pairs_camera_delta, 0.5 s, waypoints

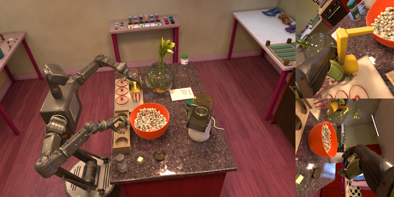R -141 182 1420, 76 52 39, 30 -81 50, 42, tips 15 19 124, 24 75 125, 6 76 125, -10 40 66, -21 39 59. L -98 -79 1846, -3 74 68, -99 7 -13, 68, tips 17 -7 125, 21 -89 126, 4 -90 126, -13 -90 121, -28 -85 109. Base. Camera 2267, -7 -74 -66

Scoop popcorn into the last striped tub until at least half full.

R: position x=+0 y=+0 z=+0 grip=+1 thumb thumb_x=+0 thumb_y=-1 thumb_z=+0 index index_x=+0 index_y=+0 index_z=+0 ring ring_x=+0 ring_y=+0 ring_z=+0 little little_x=+0 little_y=+0 little_z=+0 | L: position x=+6 y=-2 z=+6 rotation rx=-13.1 ry=-1.3 rz=-4.0 grip=-15 thumb thumb_x=+0 thumb_y=-31 thumb_z=-4 index index_x=-1 index_y=+17 index_z=+0 middle middle_x=+0 middle_y=+9 middle_z=-1 ring ring_x=+1 ring_y=+4 ring_z=+0 little little_x=+0 little_y=+0 little_z=+0 | base forward=+0 left=+0 turn_left=+0.0
